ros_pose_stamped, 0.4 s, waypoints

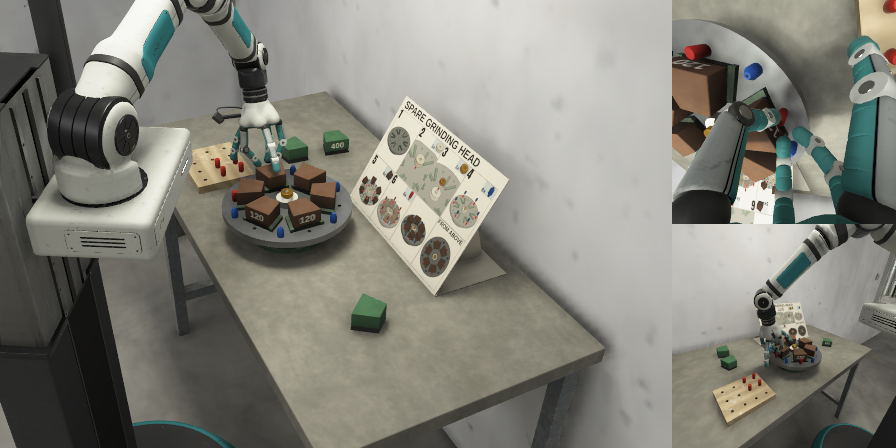R 259 541 121, 14 -25 -96, 73 67 -7, 22, tips 0 -20 146, 95 -31 142, 11 15 147, -11 15 146, -95 -31 142. Base. Camera 489 -1056 1082, -3 81 -58, 100 5 2
pose: {position: {x: 0.2591, y: 0.5414, z: 0.1208}, orientation: {x: 0.394, y: 0.908, z: -0.087, w: 0.112}}
gripper: {position: 0.0218}
thumb: {thumb_x: 0.0000, thumb_y: -0.0195, thumb_z: 0.1463}
index: {index_x: 0.0947, index_y: -0.0308, index_z: 0.1421}
middle: {middle_x: 0.0106, middle_y: 0.0148, middle_z: 0.1469}
ring: {ring_x: -0.0114, ring_y: 0.0151, ring_z: 0.1464}
little: {little_x: -0.0949, little_y: -0.0309, little_z: 0.1421}
base: {forward: 0.0000, left: 0.0000, turn_left: 0.000}

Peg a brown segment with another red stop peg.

pose: {position: {x: 0.2164, y: 0.5996, z: 0.1108}, orientation: {x: 0.660, y: 0.741, z: -0.105, w: 0.062}}
gripper: {position: 0.0251}
thumb: {thumb_x: 0.0000, thumb_y: -0.0203, thumb_z: 0.1463}
index: {index_x: 0.1118, index_y: -0.0363, index_z: 0.1295}
middle: {middle_x: 0.0114, middle_y: 0.0160, middle_z: 0.1471}
ring: {ring_x: -0.0125, ring_y: 0.0163, ring_z: 0.1466}
little: {little_x: -0.1120, little_y: -0.0364, little_z: 0.1294}
base: {forward: -0.0002, left: 0.0000, turn_left: 0.000}
